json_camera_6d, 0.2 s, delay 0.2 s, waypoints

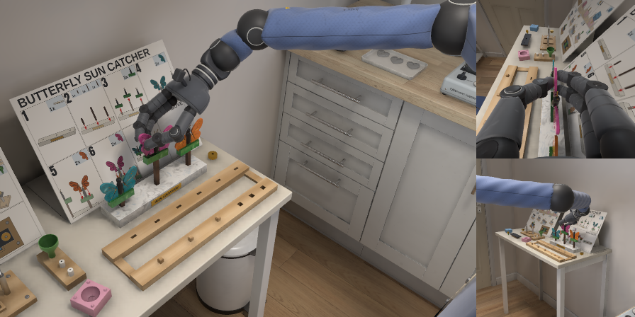R -200 -44 1103, -65 75 -17, -71 -50 50, 0, tips 0 -12 176, 15 9 178, -15 10 178. Base. Camera 844, 6 -77 -63
{"arm": {"position": [-0.200, -0.044, 1.103], "rotation": [-0.288, -0.441, -0.850, -0.708, -0.500, 0.500], "gripper": 0.000, "thumb": [0.000, -0.012, 0.176], "index": [0.015, 0.009, 0.178], "middle": [-0.015, 0.010, 0.178]}, "base": [0.000, 0.000, 0.000]}

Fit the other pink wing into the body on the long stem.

{"arm": {"position": [-0.200, -0.042, 1.104], "rotation": [-0.293, -0.437, -0.851, -0.708, -0.499, 0.500], "gripper": 0.000, "thumb": [0.000, -0.002, 0.172], "index": [0.015, -0.001, 0.174], "middle": [-0.015, 0.003, 0.175]}, "base": [0.000, 0.000, 0.000]}
